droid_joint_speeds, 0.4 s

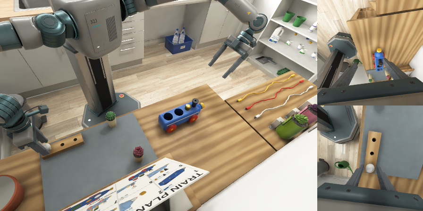R joints 59 104 -72 128 -92 75 -40, 322 -551 850, 0 0 -100, 91 -41 0, 51. L joints 116 25 -146 56 -11 82 -111, 710 233 1001, -22 -51 -83, 92 -40 0, 99. Torso joints 633. Base. Camera 844 -518 1506, -34 54 -77, 79 60 7

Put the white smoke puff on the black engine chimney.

[-0.02, -0.01, -0.03, -0.01, -0.03, -0.04, 0.01, 0.60, 0.00, 0.00, 0.00, 0.00, 0.00, 0.00, 0.00, 0.22, 0.000, 0.000, 0.000, 0.000]
